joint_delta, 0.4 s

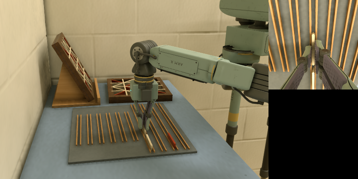R joints -67 101 76 122 73 95 43, 620 25 857, 0 0 -100, -98 19 0, 6. Torso joints 561. Base. Camera 956 851 1281, -33 -89 -32, -94 34 0

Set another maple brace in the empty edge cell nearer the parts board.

R509520467495465517495494
